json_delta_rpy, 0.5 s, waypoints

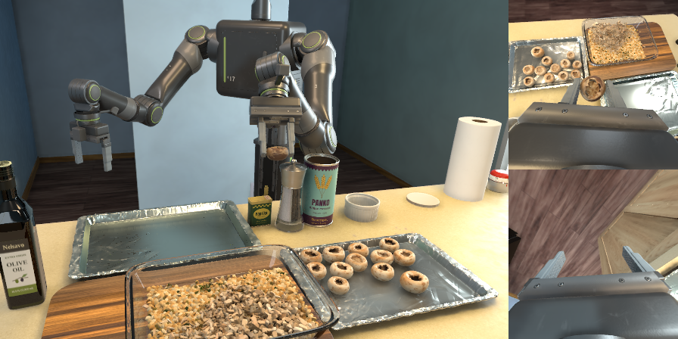R 641 -235 991, 0 0 -100, 0 100 0, 110. L 653 361 1137, 57 37 -73, 54 -84 0, 47. Camera 1388 696 1390, -83 -44 -35, -48 88 3

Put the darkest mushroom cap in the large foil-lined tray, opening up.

{"right": {"position": {"x": 0.1, "y": -0.5, "z": -0.2}, "rotation": {"roll": 0.1, "pitch": 0.0, "yaw": 0.0}}, "left": {"position": {"x": 59.6, "y": -112.3, "z": -101.5}, "rotation": {"roll": -4.6, "pitch": 7.0, "yaw": -3.4}, "grip": 0.41}}
